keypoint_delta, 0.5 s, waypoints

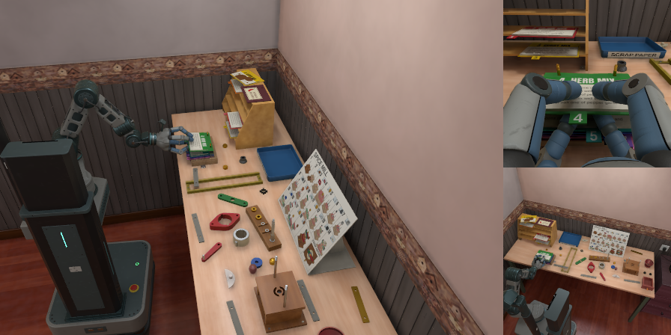R -286 1100 1636, 96 18 21, 3 69 -73, 27, tips 0 -22 157, 22 0 156, 0 24 157, -23 0 157. Base. Camera 1184, 1 61 79, 100 -1 0

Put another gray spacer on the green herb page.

R491499499500501503500507496t500498501i503500501m500501501r498500501 B500500500
